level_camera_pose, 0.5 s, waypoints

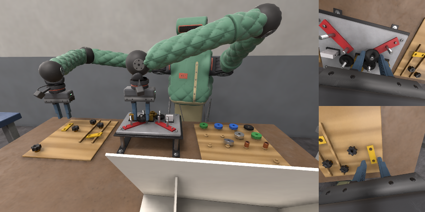R -452 311 643, 0 100 0, -100 0 -1, 32. L -74 271 545, 0 100 0, -100 0 10, 38. Camera 376, 0 38 92, 100 1 0
R387578411500600500400500499032 L481568386500600500400500510038

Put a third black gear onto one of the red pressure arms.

L481570386500600500400500510028
